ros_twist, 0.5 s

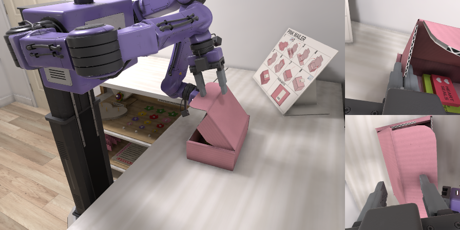R 494 7 1008, 30 -1 -95, -95 0 -30, 58. L 503 128 900, 98 1 -21, 1 -100 1, 6. Base. Camera 686 -688 1336, -38 78 -50, 91 42 -3

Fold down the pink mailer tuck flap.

right_twist: {linear: {x: 0.037, y: 0.001, z: -0.050}, angular: {x: 0.01, y: -0.04, z: 0.00}}
right_gripper: {position: 0.058}
left_twist: {linear: {x: 0.000, y: 0.000, z: 0.000}, angular: {x: 0.00, y: 0.00, z: 0.00}}
left_gripper: {position: 0.000}
cmd_vel: {linear: {x: 0.000, y: 0.000}, angular: {z: 0.000}}
